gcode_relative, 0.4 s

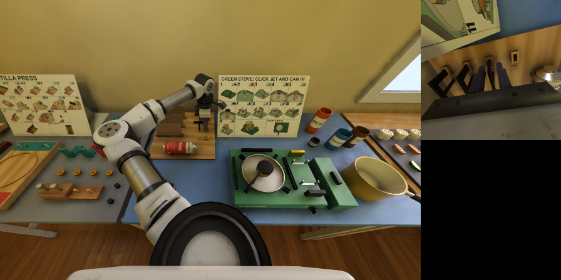R 778 26 61, 1 0 -100, -100 0 -1, 26. Base. Head 0 50. Camera 247 0 567, 64 0 -77, 0 -100 0

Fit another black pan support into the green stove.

G91 G1 X0.0 Y0.0 Z-0.6 A0.0 B0.0 C0.0 S0.0
